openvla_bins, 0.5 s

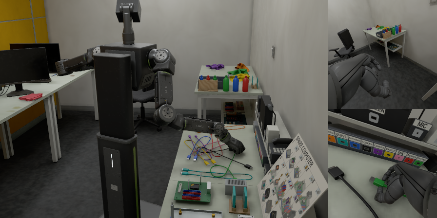R 400 236 1854, 18 75 64, 91 11 -39, 9, tips 14 24 91, 15 55 92, 5 36 62, -9 34 56, -18 33 50. L -266 -203 2388, 47 88 7, -40 29 -87, 20, tips 14 -17 91, 14 -62 91, 5 -36 62, -8 -34 55, -18 -33 50. Base. Camera 812, -2 -95 -31

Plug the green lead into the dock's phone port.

128 128 128 128 128 128 14 127 128 128 128 126 129 128 128 128 128 128 128 128 128 128 128 128 128 128 128 128 63 128 128 128 128 128 128 128 128 128 128 128 128 128 128 128 128 128 128
